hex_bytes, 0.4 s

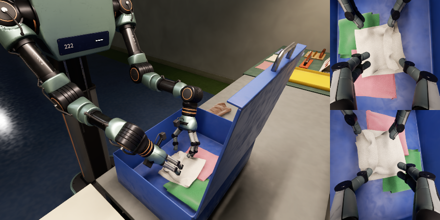R 25 575 503, 56 81 20, 71 -33 -62, 56, tips 0 -37 146, 12 35 147, -12 35 147. L 76 573 593, -15 88 -44, -68 23 69, 65, tips 0 40 145, 12 -41 147, -12 -41 147. Base. Camera 1458, 0 54 84, 100 0 0

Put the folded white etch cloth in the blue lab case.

8238E98897647F6796CE58008AB7F58007778018007748018018267FA6EC8D388E6F680080C8018007F08008007E0800800800800
